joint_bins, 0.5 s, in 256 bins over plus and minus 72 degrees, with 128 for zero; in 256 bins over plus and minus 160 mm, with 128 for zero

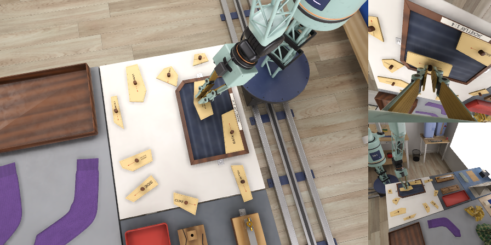R joints -6 62 134 15 -44 9, 697 13 83, 47 -13 -87, 28 96 1, 13. Torso joints 347. Base. Camera 1006 242 1033, -19 -20 -96, -77 64 2

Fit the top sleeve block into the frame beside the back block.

120 134 140 130 111 139 0 128 128 128 128
